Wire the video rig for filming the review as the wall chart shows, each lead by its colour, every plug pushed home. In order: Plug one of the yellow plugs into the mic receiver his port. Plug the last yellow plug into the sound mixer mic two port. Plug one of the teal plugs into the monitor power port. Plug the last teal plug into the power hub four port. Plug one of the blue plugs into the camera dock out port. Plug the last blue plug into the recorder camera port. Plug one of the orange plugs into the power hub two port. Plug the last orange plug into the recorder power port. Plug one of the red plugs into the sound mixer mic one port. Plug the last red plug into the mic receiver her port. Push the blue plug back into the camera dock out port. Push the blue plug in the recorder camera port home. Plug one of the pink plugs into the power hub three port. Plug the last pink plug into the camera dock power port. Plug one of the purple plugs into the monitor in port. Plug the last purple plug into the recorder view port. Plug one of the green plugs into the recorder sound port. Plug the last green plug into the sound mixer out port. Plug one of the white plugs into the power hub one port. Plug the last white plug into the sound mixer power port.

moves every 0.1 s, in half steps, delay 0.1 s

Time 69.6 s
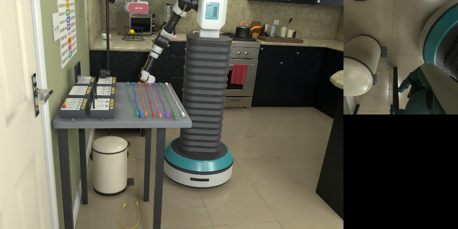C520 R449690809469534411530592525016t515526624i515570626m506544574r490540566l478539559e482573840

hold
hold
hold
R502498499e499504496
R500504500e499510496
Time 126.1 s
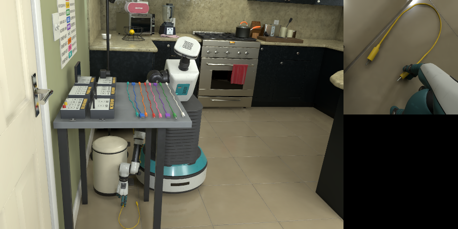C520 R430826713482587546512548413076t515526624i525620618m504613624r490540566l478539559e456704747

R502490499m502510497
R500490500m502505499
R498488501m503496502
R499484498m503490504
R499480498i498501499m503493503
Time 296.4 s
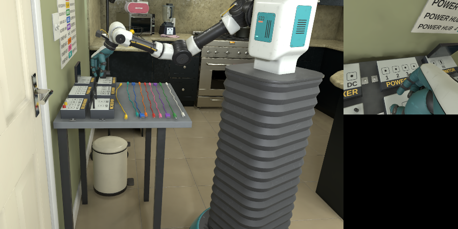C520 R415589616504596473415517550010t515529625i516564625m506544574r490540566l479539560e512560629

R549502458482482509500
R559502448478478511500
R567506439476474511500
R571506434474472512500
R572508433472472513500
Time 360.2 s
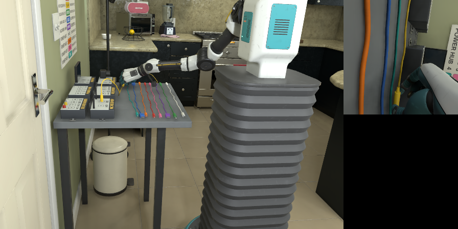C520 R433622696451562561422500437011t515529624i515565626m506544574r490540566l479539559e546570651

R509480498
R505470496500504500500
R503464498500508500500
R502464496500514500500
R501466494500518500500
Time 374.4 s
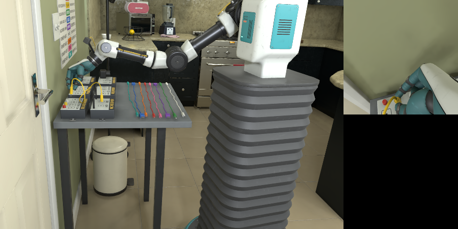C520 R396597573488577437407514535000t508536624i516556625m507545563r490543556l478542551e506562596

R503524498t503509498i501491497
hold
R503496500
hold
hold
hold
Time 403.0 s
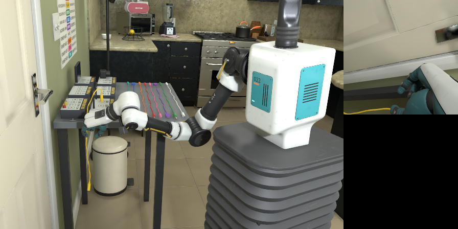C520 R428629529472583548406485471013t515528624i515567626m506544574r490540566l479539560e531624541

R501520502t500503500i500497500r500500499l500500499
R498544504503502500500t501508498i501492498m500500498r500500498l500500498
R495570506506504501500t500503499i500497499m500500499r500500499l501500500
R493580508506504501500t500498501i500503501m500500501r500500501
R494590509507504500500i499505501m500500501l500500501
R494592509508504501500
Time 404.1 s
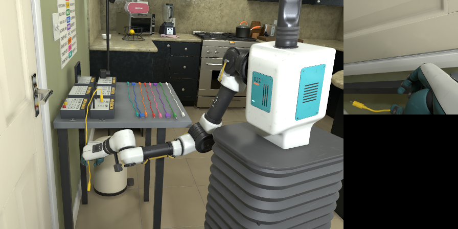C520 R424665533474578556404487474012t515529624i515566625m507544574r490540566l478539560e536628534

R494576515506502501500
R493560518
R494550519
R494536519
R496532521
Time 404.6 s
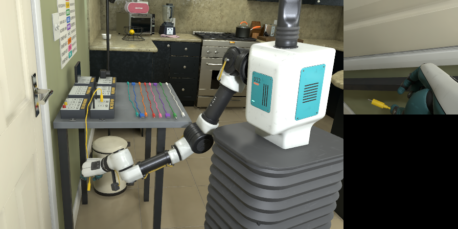C520 R422684537475576560404487476012t515528624i515566625m507544574r490540566l478539560e531626531

R496524521
R496522518
R498514511
hold
hold
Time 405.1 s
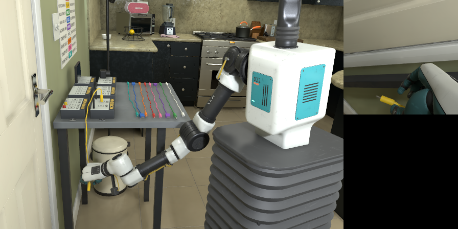C520 R421691541475576560404487476012t515528624i515566625m507544574r490540566l478539560e527625531

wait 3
R501494502
hold
hold
R502496499
hold
hold
R500502503
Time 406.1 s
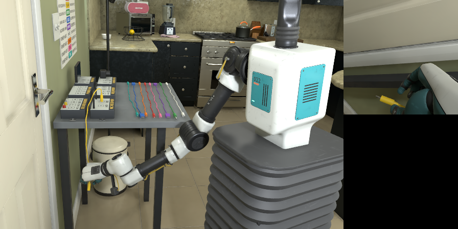C520 R420691541475576560404487476012t515528624i515566625m507544574r490540566l478539560e527625531

R499510506
R499514508
R499514508
R499510508
R499508508
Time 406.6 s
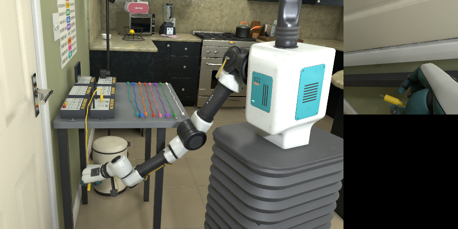C520 R420695543475576560404487476012t515528624i515566625m507544574r490540566l478539560e525624531

R500506507
R499504506
R500502503
R501498502
hold
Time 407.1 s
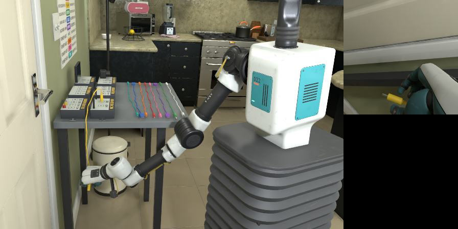C520 R419697545475576560404487476012t515528624i515566625m507544574r490540566l478539560e522622531

hold
Rt500505500i500496500
R501496502
Ri500496500
Rt500504500i501496500
Rt500504500i501496500
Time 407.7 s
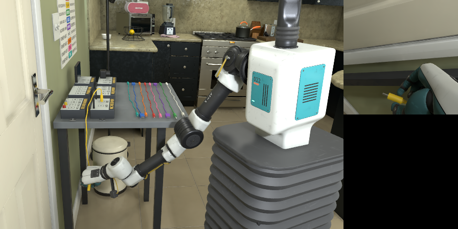C520 R419697545475576560404487476005t515533624i515562625m507544574r490540566l478539560e522622531

Rt500504500i501496500
R502492499t500504500i500496500
R503488498t500504499i500496499r500500499
R503484498t500510496i501490496m500500497r500500497l501500498
R503482498t501513494i502486494
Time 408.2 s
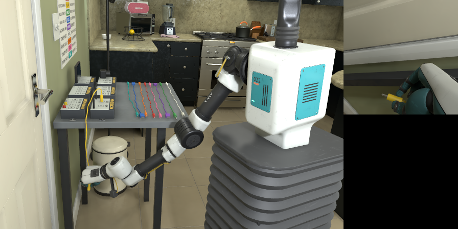C520 R419696545475576560404487476000t515536625i516559626m507544574r490540566l478539560e522622531

R503478498t501513495m500500497r500500497l501501497
R505478496t502515495i503486495m500500497r500500497
Rt501510497m500500497r500500497l501500497
Rt501510496i501490496m500500497r500500497l500500498
Rt500498502i499501502m500499505r500500505l500499504
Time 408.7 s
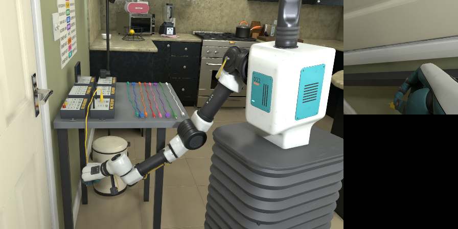C520 R419693544475576560404487476000t515542622i518553624m507544569r490540561l479540556e525624532

R502494499t500499502
Ri500499501
Rt500501500i500497500
Rt501509497i502490497m500501499r500501498l500501499
Rt502517493i503482492m500500497r500500497l500500497
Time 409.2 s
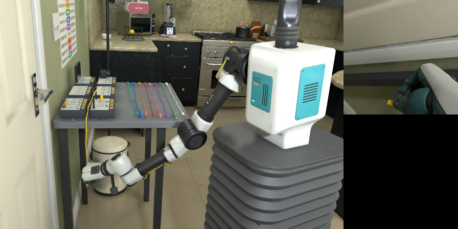C520 R419693544475576560404487476000t515540625i516553626m507543574r490540566l479539560e525624532

Rt502517494i503484493m500500497r500500497l501500497
Rt501507498i499494498m500500497r500500497l501501497
Rt500502499i495499499m500500497r500500497l501501497
Ri495499499m500500497r500500497
Rm500500497r499501498l500501498
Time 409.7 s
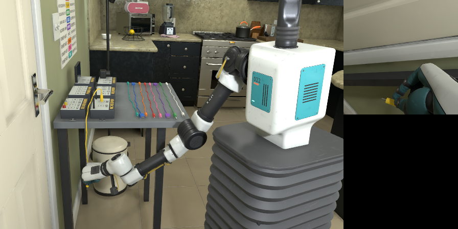C520 R419693544475576560404487476000t513543624i519551626m507543570r490540562l479540555e525624532

Rl499500500
Rm500501500
Rm500500501r500501501
hold
Rl501500500
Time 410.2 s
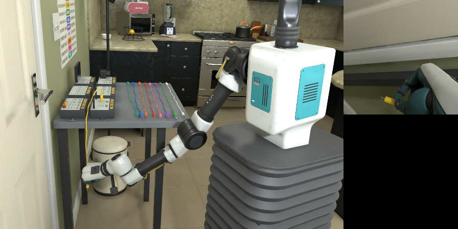C520 R419693544475576560404487476000t512542624i517552625m507544567r490541560l478540555e525624532

Rt502502499
hold
Ri500498499
hold
hold
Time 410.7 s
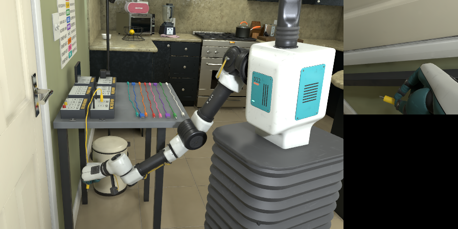C520 R419693544475576560404487476000t512541623i517551625m507544568r490542561l479540555e525624532

Ri501498500
hold
hold
hold
hold
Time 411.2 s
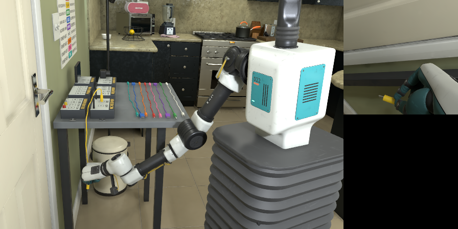C520 R419693544475576560404487476000t512541623i518552626m507544568r490542561l479540555e525624532

hold
hold
hold
hold
hold
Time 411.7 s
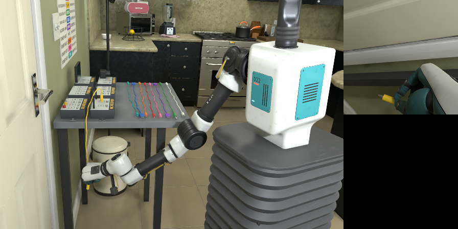C520 R419693544475576560404487476000t512541623i518552626m507544568r490542561l479540555e525624532

hold
hold
hold
hold
hold
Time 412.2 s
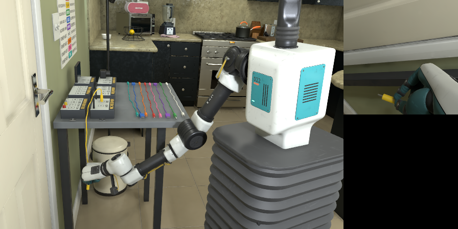C520 R419693544475576560404487476000t512541623i518552626m507544568r490542561l479540555e525624532

hold
hold
R503494498
R504494495
R504494492
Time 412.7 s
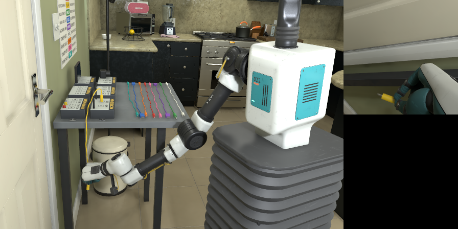C520 R419693544475576560404487476000t512541623i518552626m507544568r490542561l479540555e526624532

R504496492
R505494494
R504494495
hold
hold
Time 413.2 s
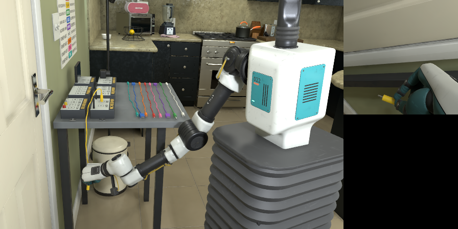C520 R420692542475576560404487476000t512541623i518552626m507544568r490542561l479540555e526624532

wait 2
Rt502498500i500502500m500500502r500499501l500500501
Rt502490501i499510501m500500504r500500502l500499503
Rt502485501i498515501m500500506r500500502l500499504
Ri498513500r500500502l501499504
Rt500494500r500500502l501500502
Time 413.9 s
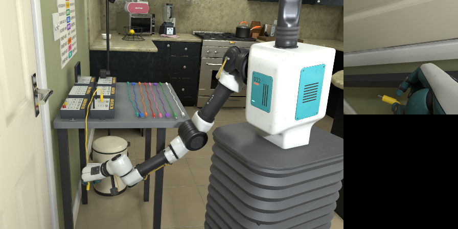C520 R420692542475576560404487476008t514530624i517563626m507543573r490541563l478539558e526624531

Ri499502499r500500502
hold
Ri499500500r500499501
Rr500499501
hold
Rt501501500
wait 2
R500502503
R496508508
R494510512
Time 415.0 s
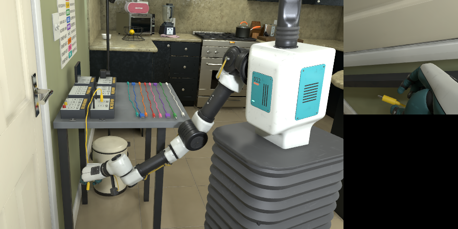C520 R420693543475576560404487476013t515528624i515567626m507543574r490540566l479539559e526624531

R493510510
R496510508
R498508507
R499504508
R500504507
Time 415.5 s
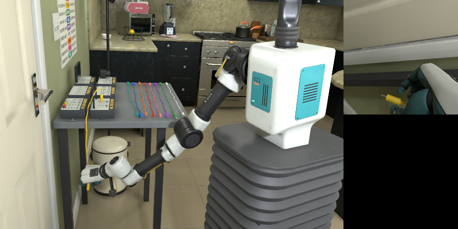C520 R418696545475576560404487476013t515528624i515567626m507543574r490540566l479539559e521622531

R501502504
hold
hold
hold
R500494503t500504500i500495500
R498494504
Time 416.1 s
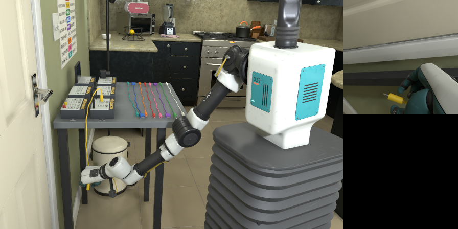C520 R418698546475576560404487476013t515528624i515567626m507543574r490540566l479539559e520621531

Ri500495500
Rt500503500i501495500
Ri501495500
Rt500503500i501495500
Rt500503500i501494500
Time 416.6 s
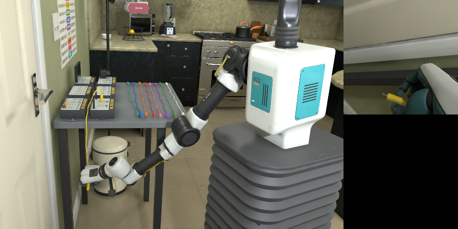C520 R417698547475576560404487476004t515533624i516559626m507543574r490540566l479539559e519620531

Rt500501500i500497499
Rt501506498i501492497m500500498r500500499l500500499
Rt501511496i501489495m500500497r500500497l500500497
Rt501513496i502488496m500500497
Rt501513496i502488496m500500497r500500497l501500497
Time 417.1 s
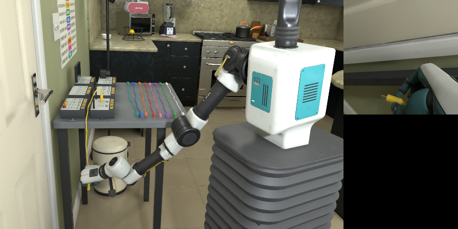C520 R417698547475576560404487476002t515533624i516556625m507544573r490540564l479539558e519620531

Rm500500497r500500497
Rm500500497l501501498
Rm500500497r500500497l500501498
hold
Rm500500497r500501497l500500498
R504488489t502518494i503483493m500500497l500501498
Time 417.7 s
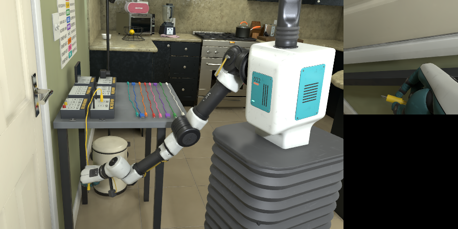C520 R417698547475576560404487476001t515534624i516556626m507544567r490540559l479540554e519620531

R508478471t503519493i504482492m500500497
R515468454503498500500t503520493i504481492m500501498r499501499l500501499
R519462448i501481491m500501498l500501499
R519460446503498500500i494482491r500501499
R516458448503498500500t504510496i496491495r500501499
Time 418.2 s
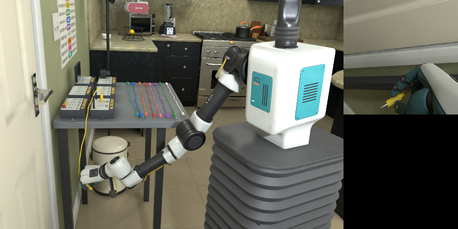C520 R419693539474576560404487475000t513543621i524547623m507545563r490542557l478541551e525624529

R516454448503498500500t507509497i501489495r500501499
R517450447503498500500t506496504i498505503m499499512r500498510l501497509
R517442447504496502500i498505503
R517438450506496501500t506499503i499503502
R517432452506496501500t506501500
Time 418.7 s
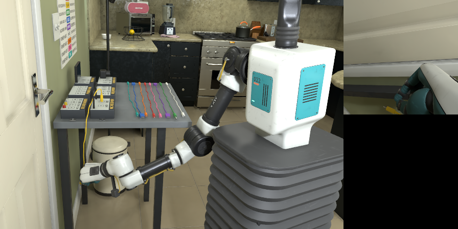C520 R423682526472574561405487472000t510541623i517550625m506543572r490540564l479539558e533627525

R512438463t503509497i501491497m500500498r500500498l500501498
R508464481t503505498i501495498m501500497r500500497l500500497
R504486495m501500497r500500497
Rm500500497r500500497l500500497
Rt502505499m500500497r500501498
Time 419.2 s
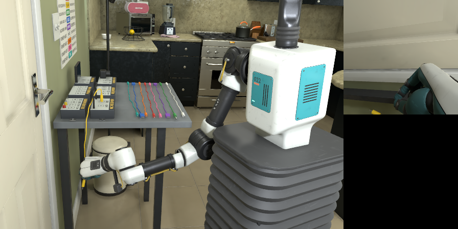C520 R425671519471573562405488470000t513540624i517551625m507544571r490540563l479539557e537629522

Rt502504499r500501498l500501499
R502500503i501496499l500501499
R498508511i501497499
R497516520497502500500
R495520524
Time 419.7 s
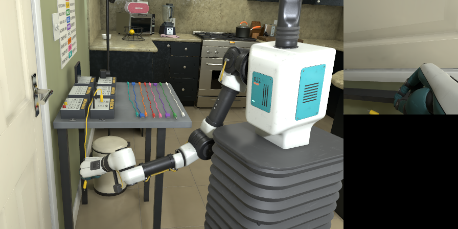C520 R425672520471573562405488470000t513541624i517551625m507544569r490541561l478540555e536629522

R495520524497502500500
R494520522t502503499
R495518524498502501500
R495520524498502501500
R497520522497502500500
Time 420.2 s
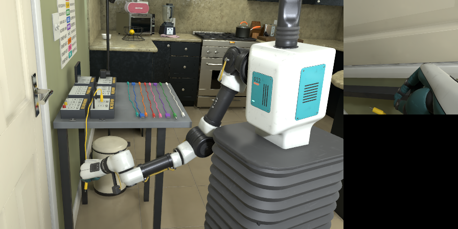C520 R423678526472574561405488472000t513541624i518551625m507544569r490541560l478540555e534628525

R494520522497502500500
R494518522497502500500
R495518524i500497499
R497518522498502501500
R496518521498502501500
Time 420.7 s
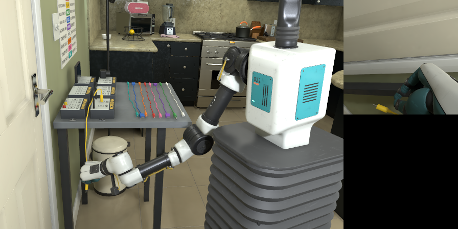C520 R422684532474575560404488474000t513540624i517551625m507544569r490541560l478540555e531627528

R497516520
R496514518499502498500
R498510517
R497506512t502503499i501497499
R500506513
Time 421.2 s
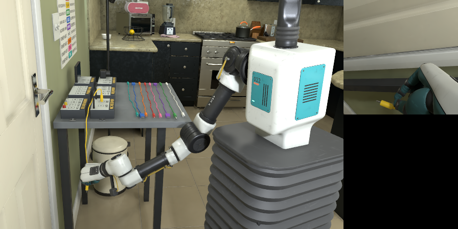C520 R420689537475576560404488476000t513541624i517551625m507544569r490541560l478540555e528625529

R498506511498500501500
R498504511
R499504508t501502499i500498499
R499502508
R499502508
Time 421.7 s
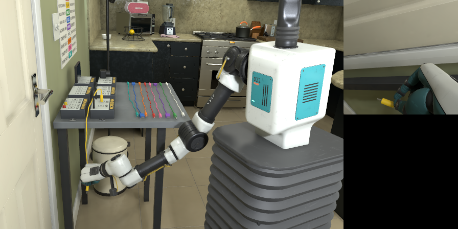C520 R420691540475576560404487476000t514540624i518551625m507544569r490541560l478540555e526624530

R498500507
R499500506
R500500507
R500500507
R500502507
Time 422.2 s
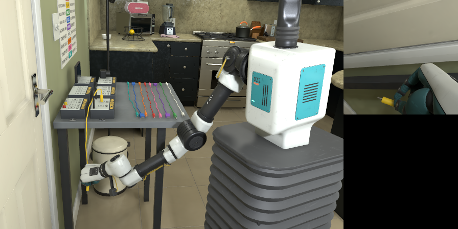C520 R419693541475576559404487476000t514540623i518551625m507544569r490541560l478540555e525624530

R500502507
R499500508t501503499
R499500508
R500500507
R500502507
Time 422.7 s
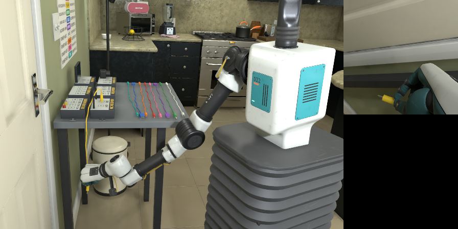C520 R418694544475576560404487476000t513540623i518551625m507544569r490541560l478540555e523623531

R499500506
hold
hold
hold
hold
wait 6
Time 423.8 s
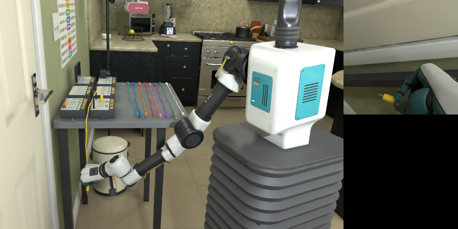C520 R418695545475576559404487476000t513540623i518551625m507544569r490541560l478540555e522622531

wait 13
R503494498t501502500i500498500
R505492496t501496500i499504501m500500502r500500502l501500502
R505490494t501489501i499512501m500500504r500500503l501498503
R504488495t501486500i498515500m500500505r500500504
Rr500500502l500499502
Rt501495500r500500502
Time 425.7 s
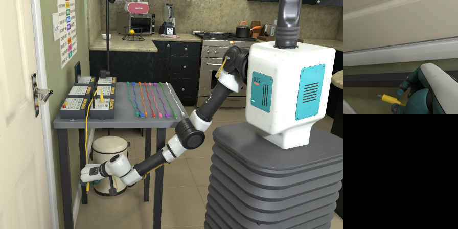C520 R418694544475576559404487476010t514529624i516564626m507544573r490541564l479538558e523623531

Rt500499500l500500501
Rl500501501
Rt500501500i499500500r500499501
R500498500
R500504503
R498508507
R498510507
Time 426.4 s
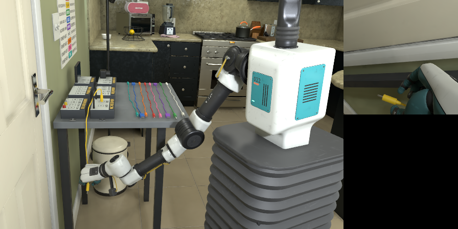C520 R418695544475576560404487476014t515527624i515567626m507544574r490540566l479539559e523622531

R498508507
R499506506
R500504507
R500504507
R501502504
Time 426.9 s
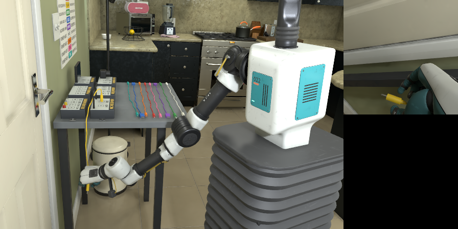C520 R417698546475576560404487476014t515527624i515567626m507544574r490540566l479539559e519620531

hold
R503496500
hold
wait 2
R502494499t500503501i500495500
hold
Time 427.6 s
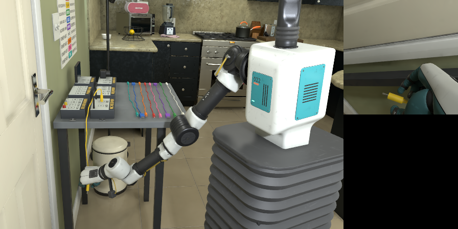C520 R417699546475576559404487476013t515527624i515567626m507544574r490540566l479539559e517619531

Rt500504500i500494500
R502494499t500506500i501494500
Ri501494500
Rt500505500i501494500
Rt500502499i500498499
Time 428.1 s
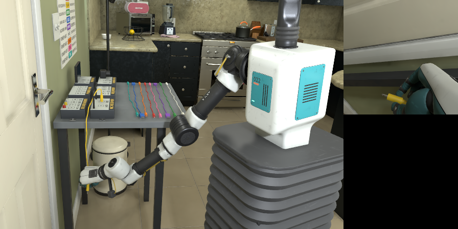C520 R417699546475576559404487476003t515533625i516558626m507544574r490540566l479539559e517619530

Rt501506498i501493497m500500499r500500499
Rt502511496i502489495m500500497r500500497l500500497
Rt501514495i502487495l501500497
Rt501513496m500500497r500500497
Rm500500497r500500497l501501498
